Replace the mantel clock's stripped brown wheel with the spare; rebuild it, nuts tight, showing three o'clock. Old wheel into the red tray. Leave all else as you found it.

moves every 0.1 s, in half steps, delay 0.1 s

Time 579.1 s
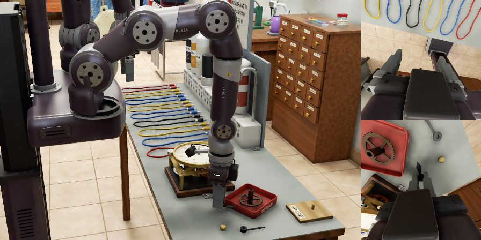C522 R523662514500600500470500404016e516537513 L447616656500600500528500404094e430499627

R482422561501532502500e453428549
R481424574501542502500e451434557
R480430580500548500500
R476444589500550500500
R473458596501552502500
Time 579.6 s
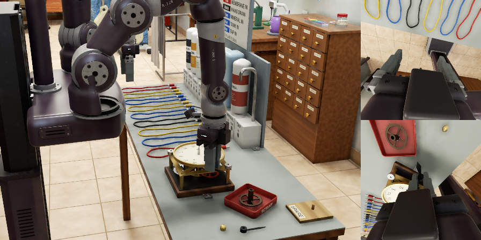C522 R519643531501600500440500420016e503519526 L447616657500600500528500404094e430498628

R472470601501554502500
R474480600501554502500
R476490589503550501500
R480500572503546501500
R486510545503542501500
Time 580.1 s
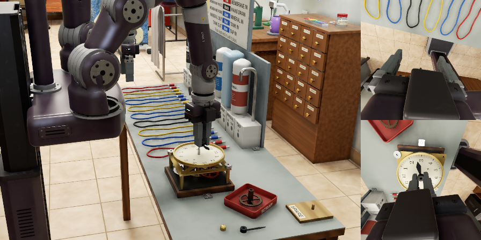C522 R512637556500600499411500455016e493514542 L447616657500600500528500404094e430498627

R494514523502536499500
R497508507502522499500
R498502501
hold
hold
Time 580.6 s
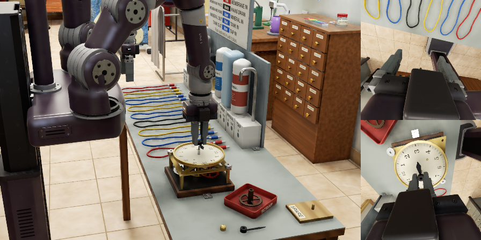C522 R511640561500600500403500475016e492517547 L447616657500600500528500404094e430498627

R497510499
R497520499500498500500
R499522498
R500516500
R499510498
